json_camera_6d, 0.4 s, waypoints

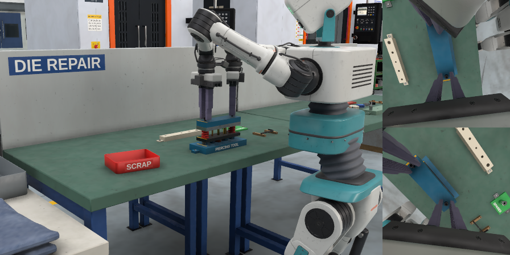R 167 -64 1793, -1 98 21, 13 -21 97, 22. L 55 -44 1696, -1 98 21, 63 17 -76, 22. Base. Camera 448, 1 -98 -21
{"right": {"position": [0.167, -0.064, 1.793], "rotation": [-0.992, -0.032, 0.122, 0.126, -0.206, 0.970], "gripper": 0.022}, "left": {"position": [0.055, -0.044, 1.696], "rotation": [0.778, -0.125, 0.616, 0.629, 0.168, -0.759], "gripper": 0.022}, "base": [0.000, 0.000, 0.000]}

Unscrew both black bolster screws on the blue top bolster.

{"right": {"position": [0.167, -0.064, 1.793], "rotation": [-0.500, -0.185, 0.846, 0.866, -0.099, 0.490], "gripper": 0.022}, "left": {"position": [0.055, -0.044, 1.696], "rotation": [0.972, 0.057, -0.227, -0.234, 0.206, -0.950], "gripper": 0.022}, "base": [0.000, 0.000, 0.000]}
